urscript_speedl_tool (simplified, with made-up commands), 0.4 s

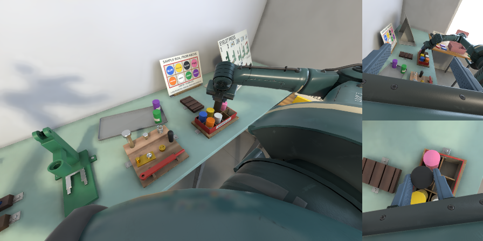R 184 347 498, 23 82 53, 92 1 -40, 37. L -399 38 210, 82 7 57, 58 -7 -82, 110. Base. Head -36 45. Camera 468, 0 70 71, 100 0 0

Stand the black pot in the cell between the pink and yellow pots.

right: speedl(in_tool([-0.033, 0.001, 0.048, 0.00, 0.00, 0.00]), a=5)
right: rq_move(175)
left: speedl(in_tool([0.000, 0.000, 0.000, 0.00, 0.00, 0.00]), a=5)
left: rq_move(0)
set_base([0.000, 0.000, 0.000])
set_head([0.00, 0.00])
